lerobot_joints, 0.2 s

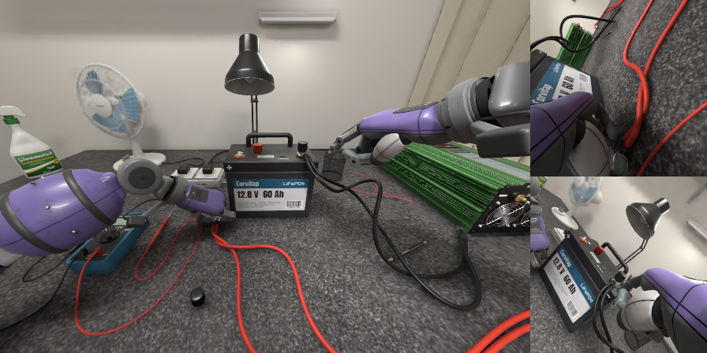R joints 127 67 -59 131 74 -76 35, 485 -174 206, 35 -1 -94, 82 48 30, 0, tips 33 78 94, 29 110 122, 5 41 64, -10 37 59. L joints 100 52 -63 101 92 -58 -55, 572 132 5, 41 -3 -91, -2 100 -4, 13, tips 17 -27 107, 18 -66 108, 6 -43 74, -10 -40 66. Torso joints 340. Base. Head 0 29. Camera 202 0 347, 88 0 -48, 0 -100 0
{"right_j1.pos": 126.8, "right_j2.pos": 66.5, "right_j3.pos": -59.1, "right_j4.pos": 131.2, "right_j5.pos": 74.4, "right_j6.pos": -76.1, "right_j7.pos": 34.7, "right_grip.pos": 0, "right_thumb_x.pos": 32.6, "right_thumb_y.pos": 78.1, "right_thumb_z.pos": 94.3, "right_index_x.pos": 28.7, "right_index_y.pos": 109.8, "right_index_z.pos": 121.6, "right_middle_x.pos": 5.5, "right_middle_y.pos": 40.5, "right_middle_z.pos": 64.1, "right_ring_x.pos": -10.1, "right_ring_y.pos": 37.5, "right_ring_z.pos": 58.5, "left_j1.pos": 99.8, "left_j2.pos": 51.9, "left_j3.pos": -62.5, "left_j4.pos": 101.0, "left_j5.pos": 92.4, "left_j6.pos": -58.3, "left_j7.pos": -54.8, "left_grip.pos": 13, "left_thumb_x.pos": 17.2, "left_thumb_y.pos": -27.1, "left_thumb_z.pos": 106.8, "left_index_x.pos": 17.7, "left_index_y.pos": -66.4, "left_index_z.pos": 108.1, "left_middle_x.pos": 6.1, "left_middle_y.pos": -43.4, "left_middle_z.pos": 74.0, "left_ring_x.pos": -9.9, "left_ring_y.pos": -39.8, "left_ring_z.pos": 65.7, "t1.pos": 339.8, "forward.pos": 0.0, "left.pos": 0.0, "turn_left.pos": 0.0, "pan.pos": 0.0, "tilt.pos": 28.5}

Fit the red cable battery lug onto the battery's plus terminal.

{"right_j1.pos": 126.7, "right_j2.pos": 66.5, "right_j3.pos": -59.1, "right_j4.pos": 131.2, "right_j5.pos": 74.4, "right_j6.pos": -76.0, "right_j7.pos": 34.7, "right_grip.pos": 0, "right_thumb_x.pos": 33.2, "right_thumb_y.pos": 78.1, "right_thumb_z.pos": 94.8, "right_index_x.pos": 29.2, "right_index_y.pos": 109.4, "right_index_z.pos": 121.5, "right_middle_x.pos": 5.4, "right_middle_y.pos": 40.6, "right_middle_z.pos": 64.0, "right_ring_x.pos": -10.1, "right_ring_y.pos": 37.5, "right_ring_z.pos": 58.5, "left_j1.pos": 99.6, "left_j2.pos": 51.7, "left_j3.pos": -62.5, "left_j4.pos": 100.7, "left_j5.pos": 92.8, "left_j6.pos": -58.4, "left_j7.pos": -55.7, "left_grip.pos": 13, "left_thumb_x.pos": 17.2, "left_thumb_y.pos": -26.9, "left_thumb_z.pos": 106.9, "left_index_x.pos": 17.6, "left_index_y.pos": -66.6, "left_index_z.pos": 108.2, "left_middle_x.pos": 6.0, "left_middle_y.pos": -43.4, "left_middle_z.pos": 74.5, "left_ring_x.pos": -9.9, "left_ring_y.pos": -40.0, "left_ring_z.pos": 65.3, "t1.pos": 339.8, "forward.pos": 0.0, "left.pos": -0.1, "turn_left.pos": 0.0, "pan.pos": 0.0, "tilt.pos": 28.5}
